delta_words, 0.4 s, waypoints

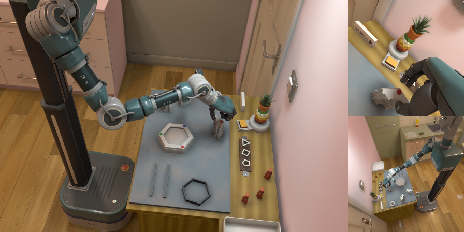R 212 1059 937, 1 100 1, 99 -1 12, 35, tips 15 22 124, 24 72 125, 7 72 125, -10 40 66, -21 39 59. Base. Camera 1178, 2 75 66, 100 -2 0

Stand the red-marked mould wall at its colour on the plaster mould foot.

R right 5 down 46 tipaway 0 close 1t500500500i500500500m500500500r500500500l500500500 B500500500
